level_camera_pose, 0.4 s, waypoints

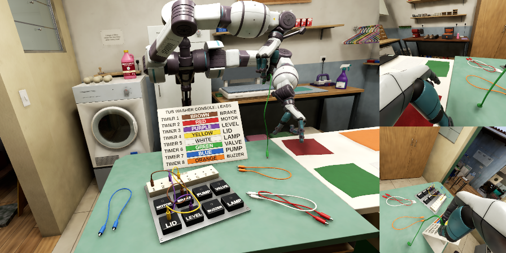R 337 142 950, 0 100 0, -85 0 -52, 0, tips 21 46 153, 24 73 155, 9 56 79. L 477 448 976, -40 87 -29, -57 1 82, 85, tips 22 14 152, 21 -129 153, 9 -54 93. Base. Camera 536, -2 35 94, 100 7 0
R584536488500600500415500448000t500500500i500500500m500500500 L619612494460587471443501582085t500500500i500500500m500500500 B500500500

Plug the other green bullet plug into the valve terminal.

Rt504520493i503479492 L619612493460587472445502584074t499493501i500512502
